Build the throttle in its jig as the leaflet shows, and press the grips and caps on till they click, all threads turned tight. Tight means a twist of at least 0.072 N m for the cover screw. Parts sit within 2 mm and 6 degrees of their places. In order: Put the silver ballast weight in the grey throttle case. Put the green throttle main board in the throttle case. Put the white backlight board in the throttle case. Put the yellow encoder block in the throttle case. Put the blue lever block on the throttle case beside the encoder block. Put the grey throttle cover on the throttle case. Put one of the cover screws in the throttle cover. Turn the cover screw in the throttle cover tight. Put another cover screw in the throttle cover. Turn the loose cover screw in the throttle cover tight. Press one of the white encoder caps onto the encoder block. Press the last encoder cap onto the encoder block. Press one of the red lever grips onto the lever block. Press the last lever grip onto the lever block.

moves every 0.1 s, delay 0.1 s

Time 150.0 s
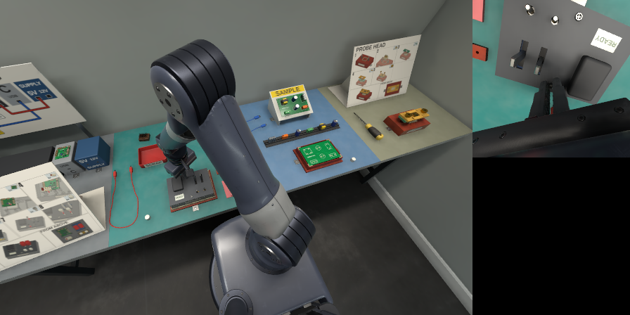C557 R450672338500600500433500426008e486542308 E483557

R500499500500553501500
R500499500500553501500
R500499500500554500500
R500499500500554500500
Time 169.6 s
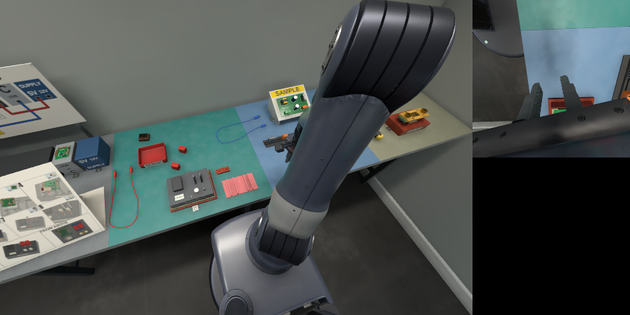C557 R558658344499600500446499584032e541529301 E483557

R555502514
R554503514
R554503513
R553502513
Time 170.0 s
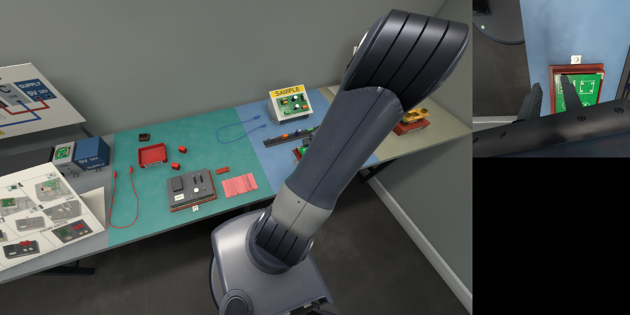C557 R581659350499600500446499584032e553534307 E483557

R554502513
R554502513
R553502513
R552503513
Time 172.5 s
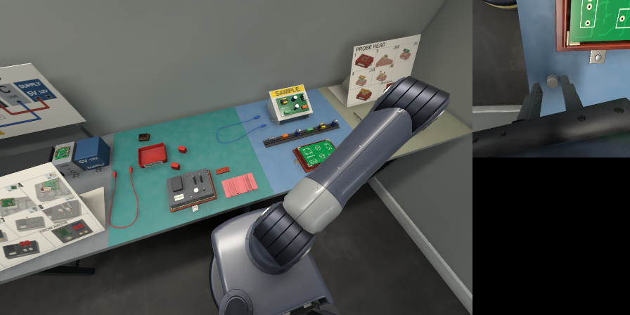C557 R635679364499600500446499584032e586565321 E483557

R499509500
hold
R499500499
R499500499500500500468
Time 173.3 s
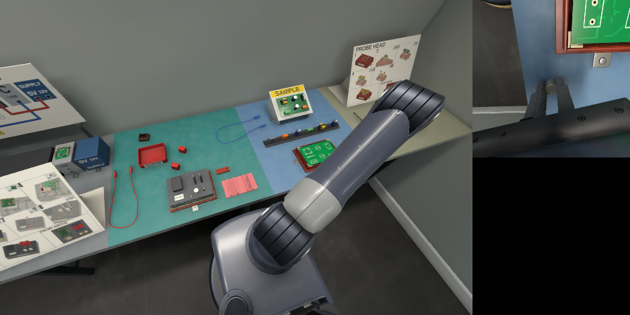C557 R635683364500600500446499584017e587567322 E483557

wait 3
R500482500
R498465499
R491455497
R481456495
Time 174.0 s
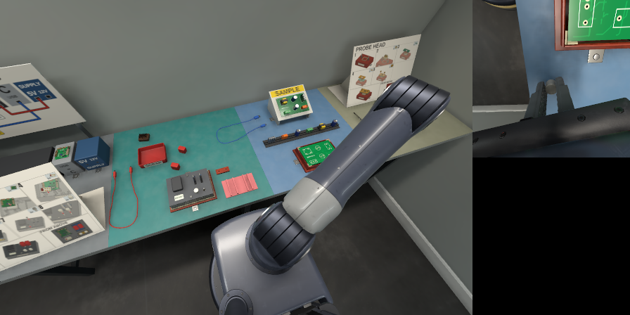C557 R635675364500600501446499584017e585563320 E483557

R467465492
R455478488
R449489487
R447494487
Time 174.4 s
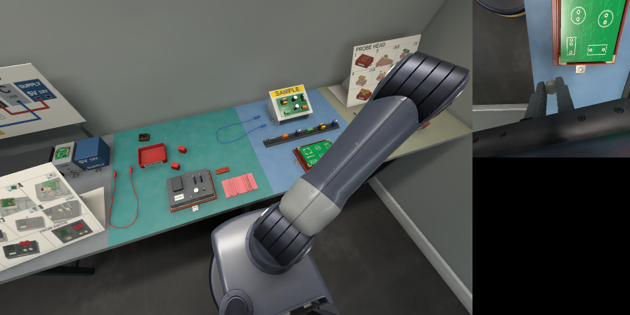C557 R621661361500600501446500584017e574548315 E483557

R447497487
R447497486
R447496486
R448496487
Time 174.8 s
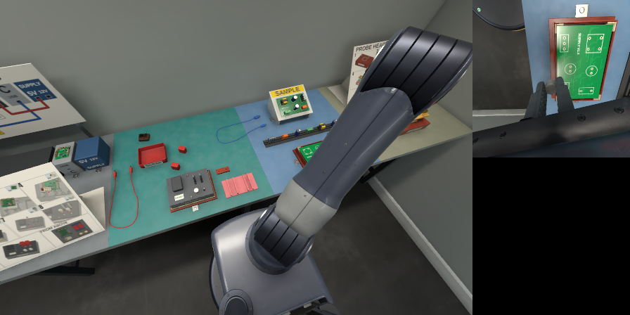C557 R598659355500600500446500584017e561538310 E483557

R447497487
R448497487
R447497486
R447497486
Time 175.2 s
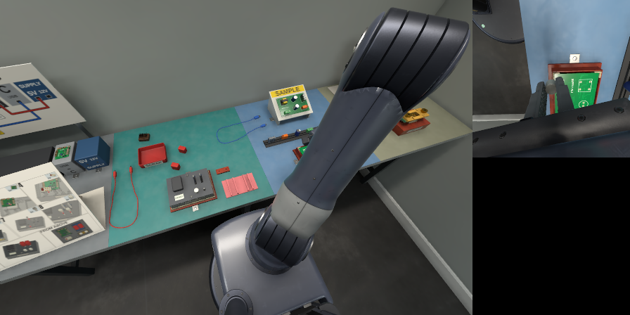C557 R575657349500600500446500584017e548532304 E483557

R448496487
R447496487
R448497487
R448497487
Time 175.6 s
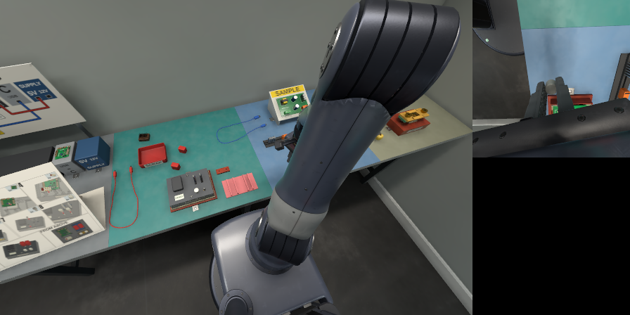C557 R552656343500600500446500584017e537527297 E483557

R447497487
R448497488
R448496488
R447496487
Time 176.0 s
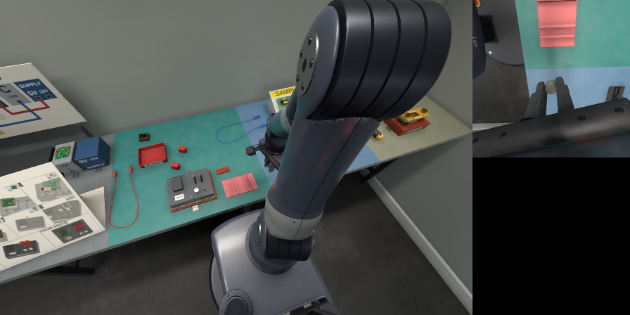C557 R529655337501600500446500584017e529525291 E483557

R447496488
R447497488
R447497488
R447497488
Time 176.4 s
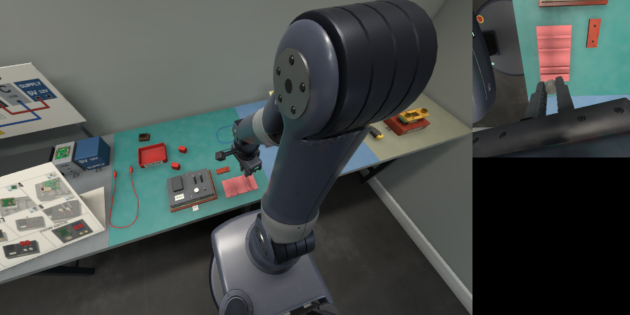C557 R506653331501600500446500584017e523524286 E483557

R447497488
R447500488
R449509488
R454518490
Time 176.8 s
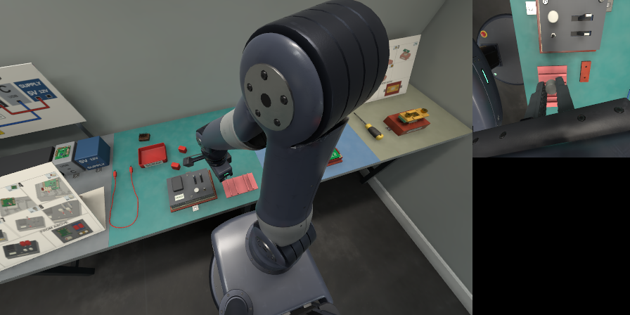C557 R483652325501600500446500584017e515525287 E483557

R469527494
R485531498
R496521500
hold
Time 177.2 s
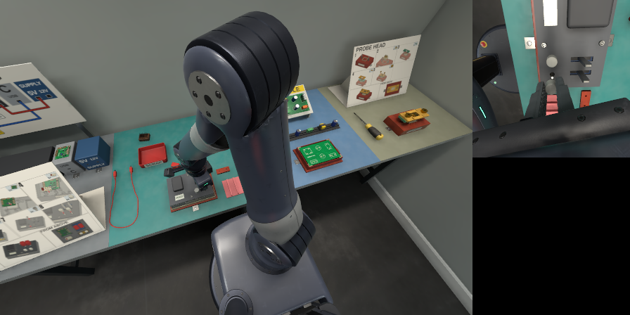C557 R469663322500600500446501584017e501531295 E483557

hold
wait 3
R501500500
R502500501
hold
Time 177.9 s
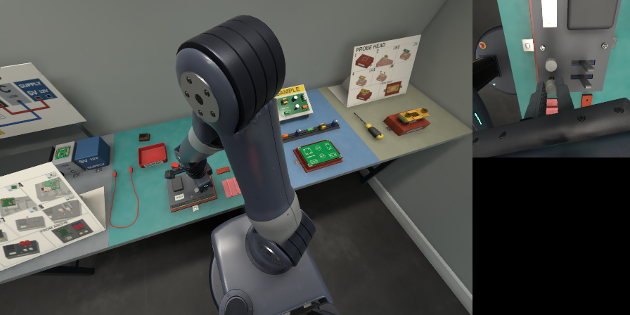C557 R469665322500600500446500584017e500531296 E483557

R501500500
hold
hold
R501505500
R501511499
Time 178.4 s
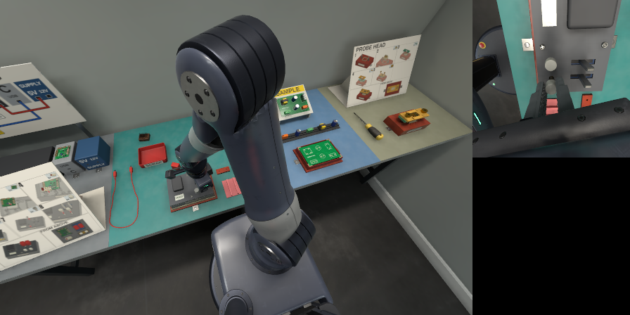C557 R469665322500600500446500584017e499531297 E483557

R501513499
R500510500
R501509500
R500509500
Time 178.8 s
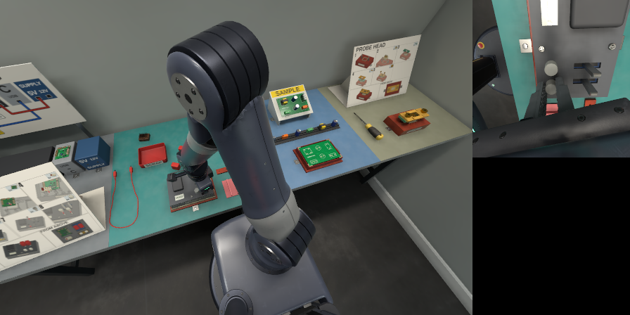C557 R469670322500600500446500584017e496534300 E483557

R500509500
hold
R501505500
R501505500
R501504500
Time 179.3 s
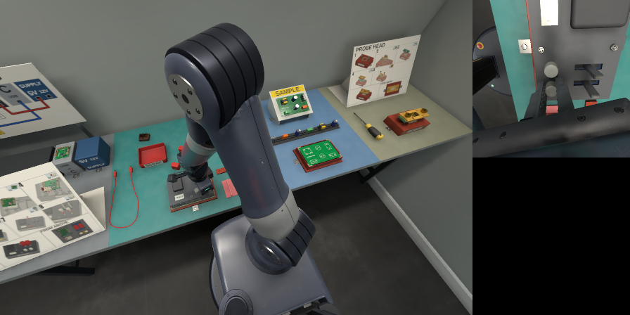C557 R469671322500600500446500584017e494535301 E483557

R501500500
R501496500
R501495500
hold
hold
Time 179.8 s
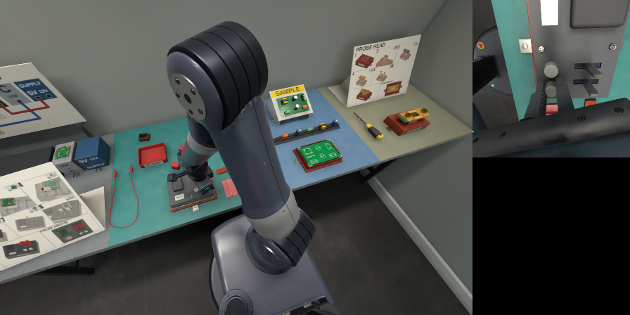C557 R469670322500600500446500584017e496534300 E483557

hold
R501502500
R500504500500500500511
R500503500
R501501500
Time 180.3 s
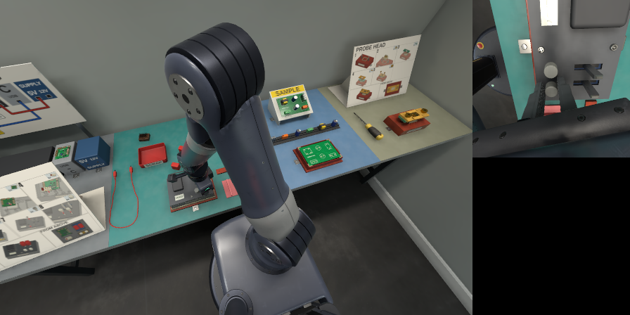C557 R469671322500600500446500584026e495535301 E483557

hold
R501497500
R500483500
R497469503500498500520
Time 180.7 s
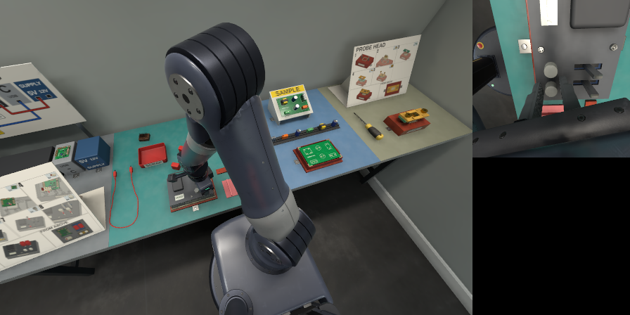C557 R469670322500600500446500584028e495535300 E483557

R486467513500491500500
R474473524500483500500
R466487532500478500500
R462498535500476500500
